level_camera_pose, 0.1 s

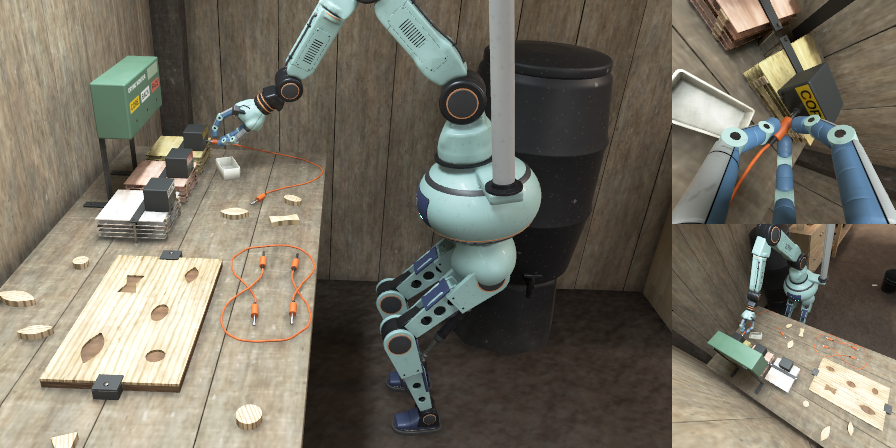R -304 627 1683, -76 65 2, -30 -38 88, 15, tips 0 -13 149, 15 9 147, -13 9 148. Base. Camera 1529, 2 47 88, 100 -3 0
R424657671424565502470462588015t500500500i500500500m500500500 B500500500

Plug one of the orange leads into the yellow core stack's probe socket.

R424657671424565502470462588000t500503499i500501500m504495498
